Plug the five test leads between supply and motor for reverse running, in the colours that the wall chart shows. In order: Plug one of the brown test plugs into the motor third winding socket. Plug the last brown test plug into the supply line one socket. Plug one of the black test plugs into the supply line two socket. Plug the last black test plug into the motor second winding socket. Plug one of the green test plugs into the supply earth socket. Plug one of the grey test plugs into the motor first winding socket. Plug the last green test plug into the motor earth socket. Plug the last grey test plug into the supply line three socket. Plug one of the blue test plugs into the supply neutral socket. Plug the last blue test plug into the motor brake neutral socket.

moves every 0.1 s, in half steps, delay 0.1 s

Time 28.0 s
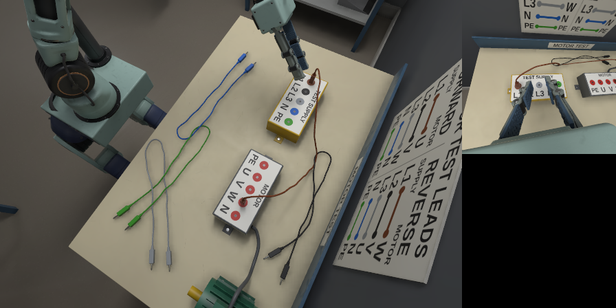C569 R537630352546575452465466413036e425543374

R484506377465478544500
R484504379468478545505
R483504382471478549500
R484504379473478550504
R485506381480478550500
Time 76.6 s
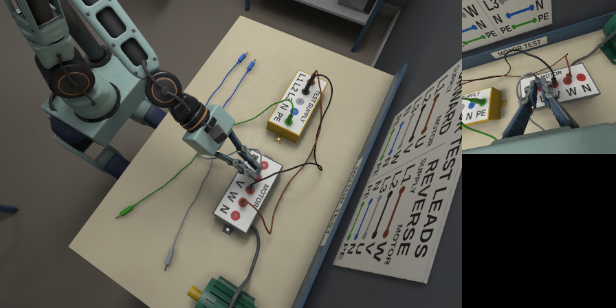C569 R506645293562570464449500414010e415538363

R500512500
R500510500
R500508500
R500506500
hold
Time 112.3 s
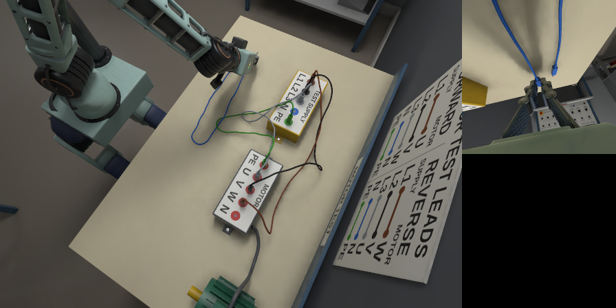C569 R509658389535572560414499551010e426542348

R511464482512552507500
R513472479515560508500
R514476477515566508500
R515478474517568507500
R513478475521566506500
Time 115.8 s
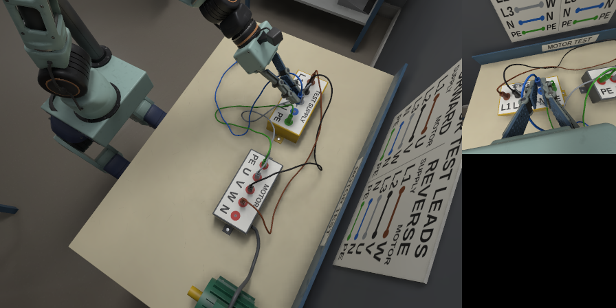C569 R534639340563568463453495412010e420539356

R498526501
R500514500
R499506498502500499500
hold
R500500500500500500500
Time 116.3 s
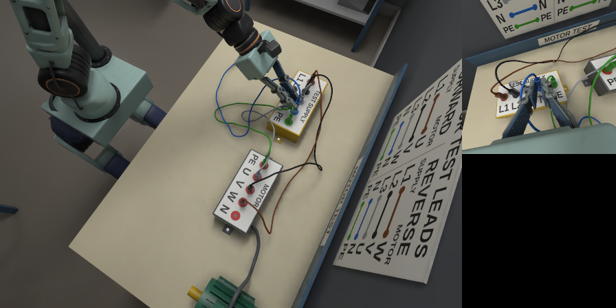C569 R534644340562570463449500414010e423540357

hold
hold
R501502502
R501504502
R501508504
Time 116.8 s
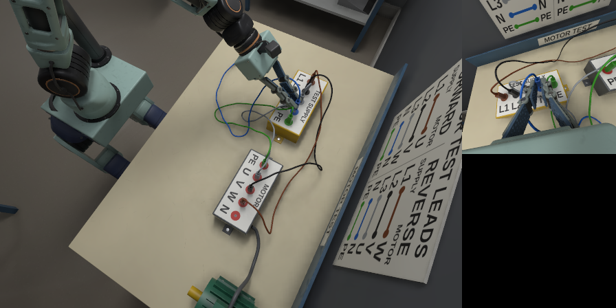C569 R534644340562570463449500414010e423540357

R501510502
R501512502
R500512500
R500518500
R500526500
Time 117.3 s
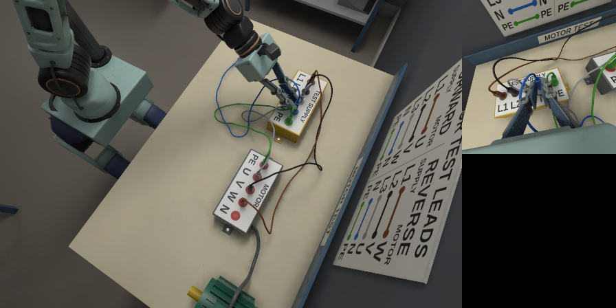C569 R535647341562569463449500414010e425541357

R500532500
R500532500
R500530500
R502530499
R500522500
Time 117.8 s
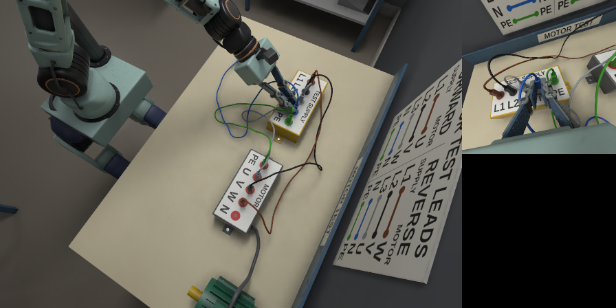C569 R534650341563568462449500414010e428542358

R500512500
R500504500
R500498500
R500496500
hold
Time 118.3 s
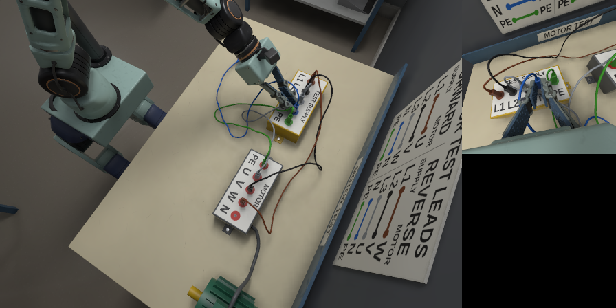C569 R535650341562569463449500414010e427542358

hold
R500498500
R500500500500500500513
hold
hold
hold
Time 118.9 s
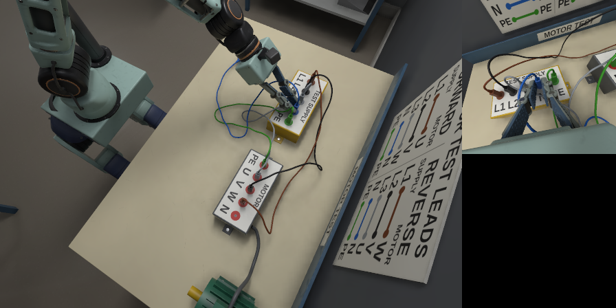C569 R535650341562570463449500414019e427542358

R498500501
R493490504
R484480509
R474466516
R463456522
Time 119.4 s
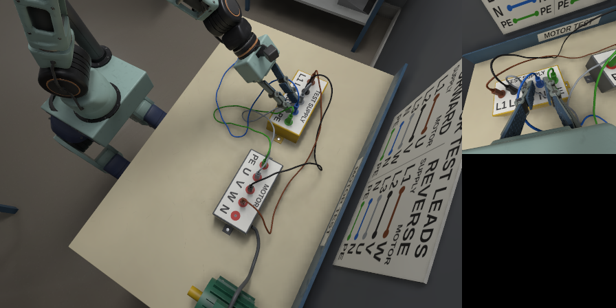C569 R533648342562570463449500414024e425541358

R458444527506502498500
R459436529515504493500
R463446530526506490500
R470464532538508487506
R472484540551510482500
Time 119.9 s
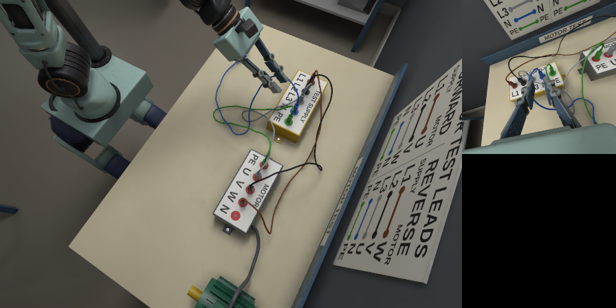C569 R522633349564570469447512416024e406535356

R474500545561512480509
R475514547566514484500
R474522552567516492504
R474522552566518497500
R474524552567520501504
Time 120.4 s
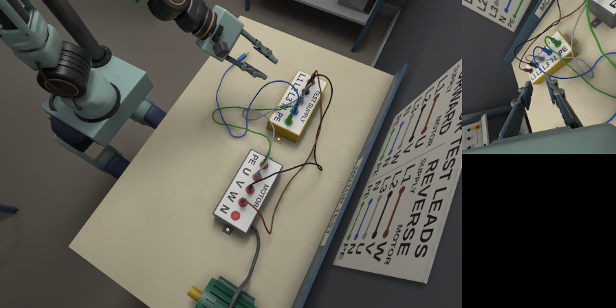C569 R515633361572569500442560445037e394533354

R471524550567520507500
R472526552566522511504
R472526552564524518500
R472524552561526523500
R472522552559528528500
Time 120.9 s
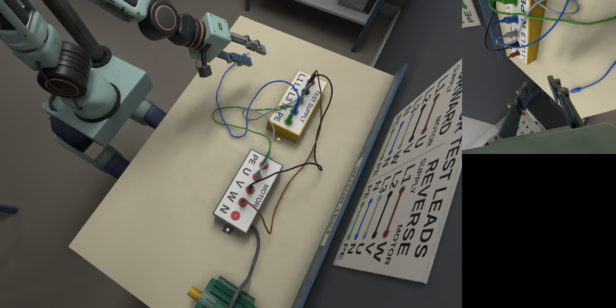C569 R507640377570566529430571508046e394533354

R471522550555530531500
R473524548552530534500
R471524549549530537500
R474528545543530539500
R480532537537530539500
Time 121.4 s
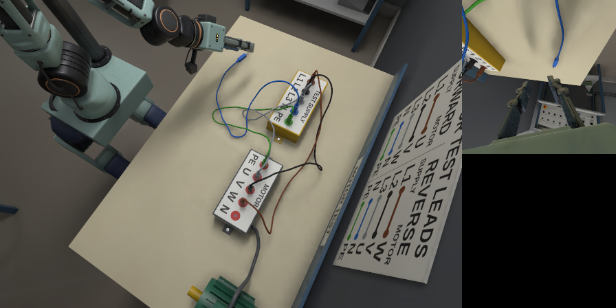C569 R499646390559568543423531556046e399534354

R487536527529524533500
R491534517520518525500
R494530508513510515500
R498522501506504505500
hold
